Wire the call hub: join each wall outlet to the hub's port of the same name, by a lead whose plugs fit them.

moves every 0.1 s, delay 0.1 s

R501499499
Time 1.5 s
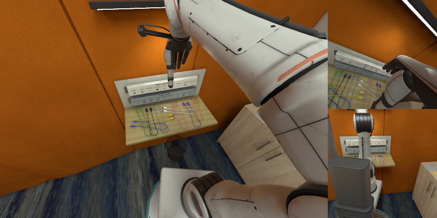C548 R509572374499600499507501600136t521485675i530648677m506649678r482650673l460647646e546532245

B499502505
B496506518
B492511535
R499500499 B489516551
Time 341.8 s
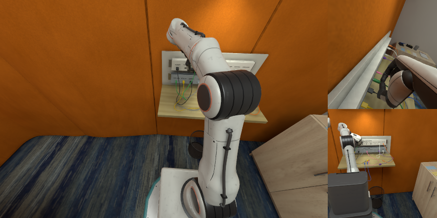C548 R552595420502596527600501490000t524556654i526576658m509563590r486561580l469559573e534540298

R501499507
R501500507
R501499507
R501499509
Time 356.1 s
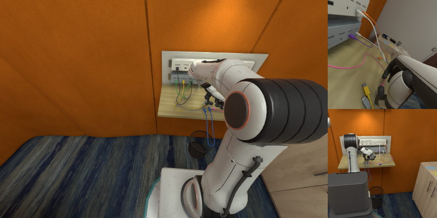C548 R583629374511599499595489470014t524541654i525592657m509562605r486557594l470556585e541534280

R485502509500517499500
R486502509499517499500
R486501509500517500500
R486501509500517500500
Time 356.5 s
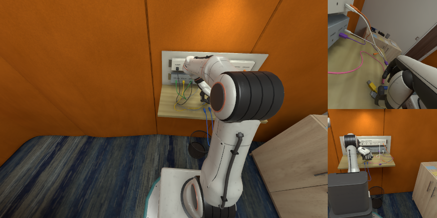C548 R577630378513599495583487446014t524541654i525592657m509562605r486557594l470556585e540538294

R491501505500511500500
R496501502
R500500499500501501500
hold
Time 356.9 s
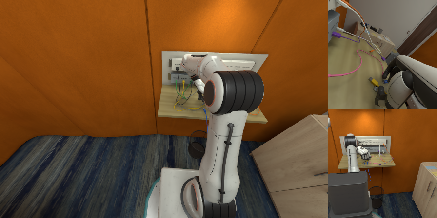C548 R573630380512599494575487435014t524541654i525592657m509562605r486557594l470556585e539542302

Rt500499500i500501500
R505502503502504502500
R512507508505510505500
R513510509505510506500t500499500
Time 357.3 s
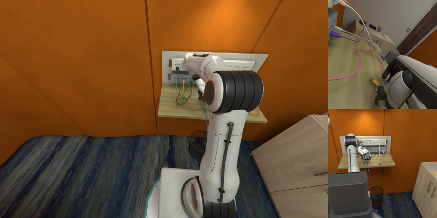C548 R574631381511599494573488433015t524541654i525593657m509562605r486557594l470556585e540543303

R509510506504507504500
R504508502503504502500
R501508500
R500506499
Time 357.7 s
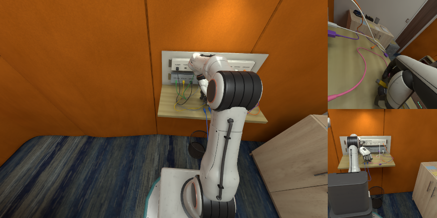C548 R578635384504600499565497424016t524540654i525593657m509562605r486557594l470556585e543545306

hold
Ri499501500
Rt500501501i499500500
Rt500505501i500496501
hold
Ri500496501
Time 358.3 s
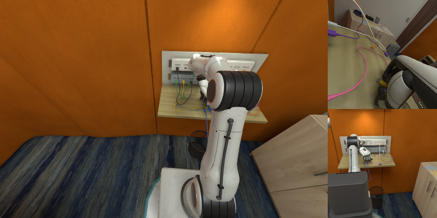C548 R578636384504600500565497424014t524542654i524592656m509562605r486557594l470556585e543545306

Ri500495500
Rt500501500i501495500
Rt500502500i501495500
Rt500503500i500496500
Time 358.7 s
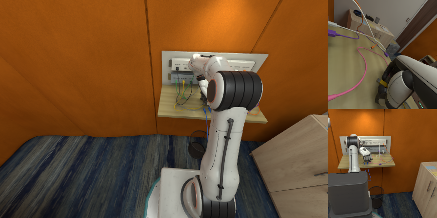C548 R578636384504600500565497424008t524545654i525587656m509562605r486557594l470556585e543545306

Ri500496501
Rt500503501i500496501
Rt500503501i500496501
Rt500501499i500499499
